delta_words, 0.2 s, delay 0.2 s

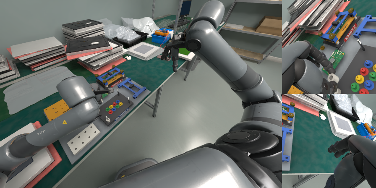R 147 262 441, 0 100 0, -29 0 96, 96, tips 17 -13 122, 29 106 123, 6 107 125, -18 107 121. L -213 383 295, -3 100 5, 39 6 -92, 4, tips 16 -31 123, 25 -59 124, 6 -44 65, -13 -41 58. Base. Camera 526, 0 75 66, 100 0 0

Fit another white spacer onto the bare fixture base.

R right 0 L right 91 up 5 away 38 cw 22 close 4t502492498i499508497m500499498r500499498 B500500500
